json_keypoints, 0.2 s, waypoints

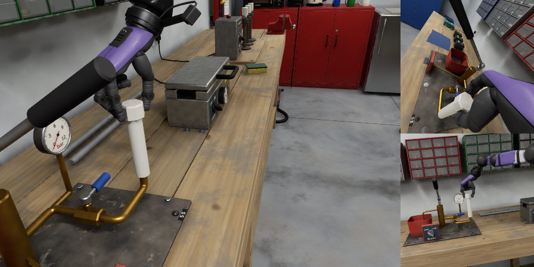R 605 426 1099, 0 0 -100, 54 84 0, 36, tips 15 16 122, 24 68 123, 6 67 123, -9 31 78, -18 32 70. Camera 340 863 1306, 26 -84 -47, -96 -28 -4
{"arm": {"points": [605.6, 426.3, 1219.1, 589.7, 402.6, 1099.2, 620.4, 450.0, 1099.0], "thumb": [15.1, 16.1, 122.2], "index": [23.8, 67.8, 123.0], "middle": [6.4, 67.2, 122.6], "ring": [-9.0, 31.3, 78.4], "little": [-18.0, 31.8, 69.8]}}

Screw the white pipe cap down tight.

{"arm": {"points": [604.7, 425.9, 1219.1, 590.9, 412.8, 1099.1, 617.5, 439.1, 1099.0], "thumb": [16.1, 35.1, 118.2], "index": [22.8, 60.8, 121.0], "middle": [5.4, 57.2, 119.6], "ring": [-8.0, 30.3, 74.4], "little": [-17.0, 31.8, 66.8]}}
